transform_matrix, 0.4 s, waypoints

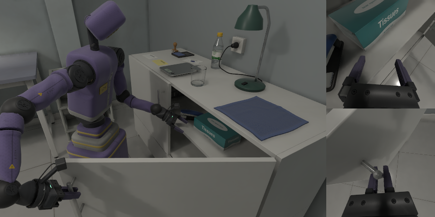R 255 -455 157, 38 65 -66, 86 -51 0, 12. L 459 157 31, 88 2 -48, -8 -98 -19, 68. Camera 629 -755 679, -26 83 -50, 95 30 0
right matrix: 0.335 0.860 0.384 0.255 0.565 -0.510 0.648 -0.455 0.754 0.000 -0.657 0.157; gripper: 0.012
left matrix: 0.469 -0.081 0.879 0.459 -0.206 -0.978 0.019 0.157 0.859 -0.190 -0.476 0.031; gripper: 0.068

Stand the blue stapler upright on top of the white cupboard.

right matrix: 0.334 0.860 0.386 0.257 0.560 -0.511 0.653 -0.453 0.758 -0.002 -0.652 0.157; gripper: 0.000
left matrix: 0.595 0.280 0.753 0.491 0.050 -0.949 0.313 0.190 0.802 -0.148 -0.579 0.048
